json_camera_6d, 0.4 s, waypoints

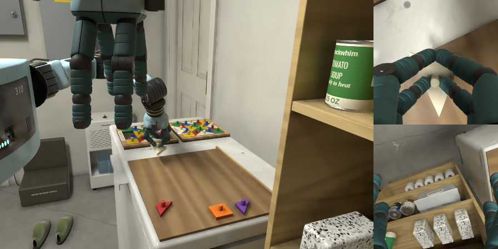R -78 -30 313, -3 95 33, -3 -33 94, 112, tips 19 -66 131, 19 66 131, -19 66 131, -19 -66 131. L -102 55 1013, 1 72 69, 100 5 -7, 0, tips 19 6 131, 19 -7 131, -19 -13 131, -19 11 132. Base. Camera 473, 2 -95 -32
{"right": {"position": [-0.078, -0.030, 0.313], "rotation": [-0.999, -0.017, -0.035, -0.028, -0.326, 0.945], "gripper": 0.112, "thumb": [0.019, -0.066, 0.131], "index": [0.019, 0.066, 0.131], "middle": [-0.019, 0.066, 0.131], "ring": [-0.019, -0.066, 0.131]}, "left": {"position": [-0.102, 0.055, 1.013], "rotation": [0.081, -0.690, 0.719, 0.997, 0.048, -0.066], "gripper": 0.000, "thumb": [0.019, 0.006, 0.131], "index": [0.019, -0.007, 0.131], "middle": [-0.019, -0.013, 0.131], "ring": [-0.019, 0.011, 0.132]}, "base": [0.000, 0.000, 0.000]}

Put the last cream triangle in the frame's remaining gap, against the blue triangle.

{"right": {"position": [-0.079, -0.031, 0.314], "rotation": [-0.999, -0.015, -0.034, -0.028, -0.326, 0.945], "gripper": 0.112, "thumb": [0.019, -0.066, 0.131], "index": [0.019, 0.066, 0.131], "middle": [-0.019, 0.066, 0.131], "ring": [-0.019, -0.066, 0.131]}, "left": {"position": [-0.166, 0.013, 1.101], "rotation": [0.076, -0.689, 0.721, 0.997, 0.046, -0.061], "gripper": 0.000, "thumb": [0.019, 0.003, 0.130], "index": [0.019, -0.003, 0.129], "middle": [-0.019, -0.005, 0.128], "ring": [-0.019, 0.004, 0.128]}, "base": [0.000, 0.000, 0.000]}
